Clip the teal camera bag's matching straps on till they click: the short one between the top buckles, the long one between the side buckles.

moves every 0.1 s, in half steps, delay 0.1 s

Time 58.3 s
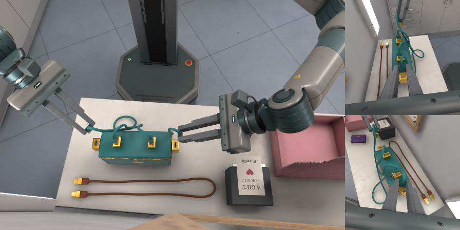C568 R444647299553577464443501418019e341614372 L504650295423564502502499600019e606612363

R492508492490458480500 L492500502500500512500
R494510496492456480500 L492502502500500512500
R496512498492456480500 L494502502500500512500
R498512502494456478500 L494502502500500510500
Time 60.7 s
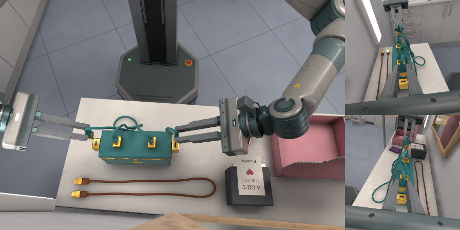C568 R443652297584555498498500400019e345632372 L502652296415552503503499600019e607619365

R498514498 L498514498
R498526494 L496526496
R496532492 L496534494
R498530492 L496534494
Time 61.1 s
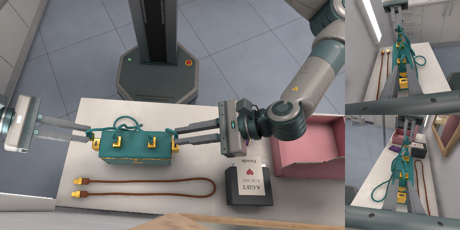C568 R442655297584555498498500400019e346633372 L502655295414552502503500600019e607619365

R498526496 L498526496
R498518500 L500516500
R498512502 L500510502
R500508502 L500510502
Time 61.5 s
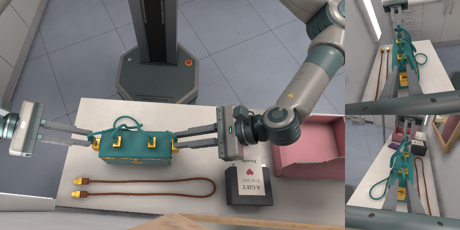C568 R442659296584555498498500400019e347635372 L501659294414552502503500600019e605622364

R500508502 L498510502
R500508502 L498508502
R500506502 L500506502
R498504502
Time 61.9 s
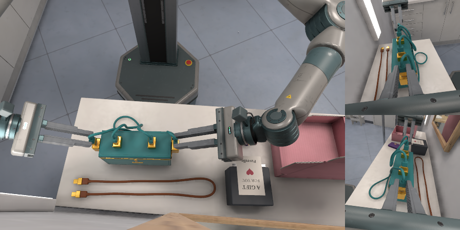C568 R442661295584555498498500400019e347636372 L501661294414552502503500600019e605623364

hold
hold
R500506502 L498506502
R500510502500500502500 L498510502
R500516502 L498514502500500498500
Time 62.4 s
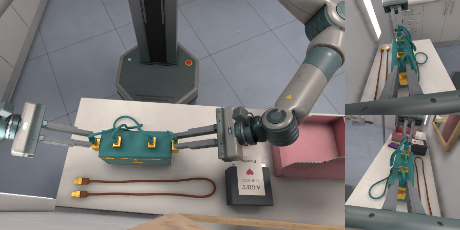C568 R442661296584554498498500400018e347637372 L501661294414551502503500600019e605623364

R500520502500500504500 L498520502500500496500
R500526502 L498526502
R500524502 L498524502500500496500
R500526502 L498526502
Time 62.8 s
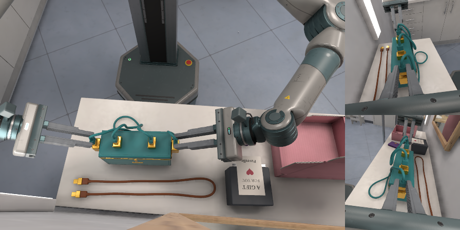C568 R442663296584555498498499400018e347637372 L501663294414552502503500600019e605624364

R500526500502500506500
R502526500 L496524500
L496524500
hold
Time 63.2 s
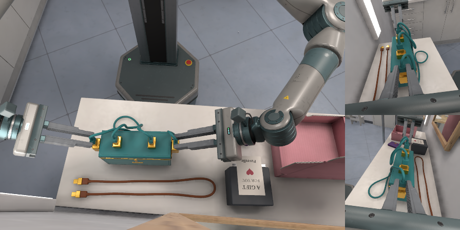C568 R442663296584554497498499400018e348638372 L501664294414551502502501600019e605625364

hold
hold
hold
R500512502500500502500 L498512502
R500506502 L498506502500500498500
